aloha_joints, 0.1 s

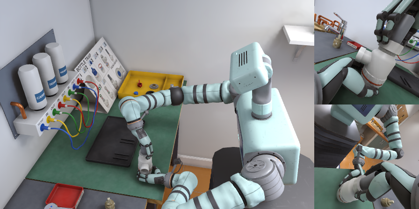R joints 79 29 -44 80 -118 116 77, 486 -7 122, 1 -1 -100, -62 78 -1, 41, tips 13 11 105, 18 64 105, 4 65 105. L joints 73 38 -101 117 125 99 -22, 487 -3 17, 54 -78 -32, -83 -56 0, 49, tips 13 -9 105, 18 -70 105, 3 -71 105. Torso joints 183. Base. Camera 343 818 991, 9 -80 -60, -99 -11 0
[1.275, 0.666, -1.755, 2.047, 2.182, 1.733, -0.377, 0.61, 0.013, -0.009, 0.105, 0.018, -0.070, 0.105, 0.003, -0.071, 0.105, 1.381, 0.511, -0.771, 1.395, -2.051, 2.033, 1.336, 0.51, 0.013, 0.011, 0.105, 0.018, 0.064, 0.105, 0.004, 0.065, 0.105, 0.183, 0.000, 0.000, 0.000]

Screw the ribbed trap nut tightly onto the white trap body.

[1.276, 0.664, -1.754, 2.047, 2.180, 1.737, -0.382, 0.42, 0.015, -0.043, 0.095, 0.017, -0.048, 0.101, 0.003, -0.059, 0.103, 1.216, 0.516, -0.601, 1.633, -2.255, 1.882, 1.910, 0.33, 0.015, 0.036, 0.099, 0.017, 0.048, 0.101, 0.004, 0.055, 0.103, 0.182, 0.000, 0.000, 0.000]
